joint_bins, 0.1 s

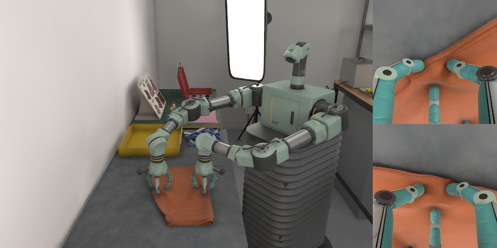R joints 84 24 -103 51 -110 88 -52, 640 -245 718, 0 0 -100, -60 -80 0, 46, tips 0 -28 147, 26 15 147, -31 19 147. L joints 73 -6 -87 73 -143 108 98, 468 -124 717, 1 0 -100, 61 80 1, 47, tips 0 30 146, 24 -14 146, -31 -19 146. Torso joints 248. Base. Camera 1258 878 1542, -53 -76 -37, -82 58 -2

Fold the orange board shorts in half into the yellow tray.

128 129 128 129 128 128 129 64 128 129 128 127 128 128 128 127 128 128 128 128 127 128 128 127 76 128 128 128 128 128 128 128 128 128 128 128 128 128
